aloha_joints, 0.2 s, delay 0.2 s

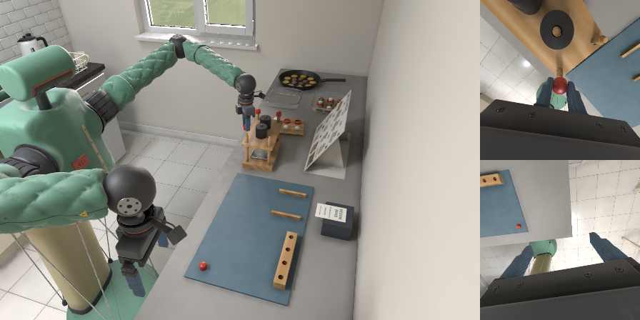R joints -14 124 24 106 123 -86 26, 653 -487 1312, 0 0 -100, 0 -100 0, 110. L joints 125 70 -124 115 -80 84 71, 667 442 1090, 0 0 -100, 50 -87 0, 27. Torso joints 689. Base. Camera 935 -865 1900, -18 78 -60, 98 21 -3
[2.178, 1.221, -2.163, 2.003, -1.402, 1.471, 1.238, 0.24, -0.253, 2.165, 0.411, 1.851, 2.148, -1.504, 0.461, 1.00, 0.689, 0.000, 0.000, 0.000]

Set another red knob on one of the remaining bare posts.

[2.143, 1.223, -2.169, 2.007, -1.429, 1.440, 1.242, 0.15, -0.253, 2.165, 0.411, 1.851, 2.148, -1.504, 0.461, 1.00, 0.689, 0.000, 0.000, 0.000]
